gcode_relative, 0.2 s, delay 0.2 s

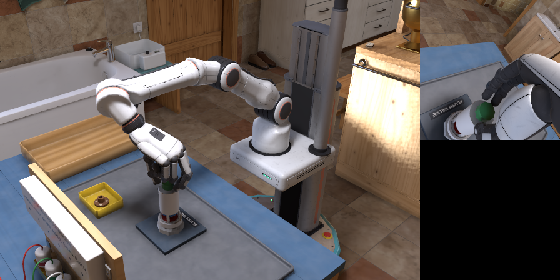R 662 143 194, 0 -1 -100, -55 84 0, 45, tips 22 33 177, 34 100 178, 9 99 178, -14 58 94, -31 56 85. Base. Camera 1261 1040 972, -55 -66 -51, -76 65 0

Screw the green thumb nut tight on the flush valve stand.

G91 G1 X-0.2 Y0.0 Z0.3 A0.0 B0.0 C-2.0 S19.8
M100 (thumb) -0.9 6.5 0.0
M100 (index) 0.0 -7.6 0.0
M100 (middle) 0.0 -4.5 0.0
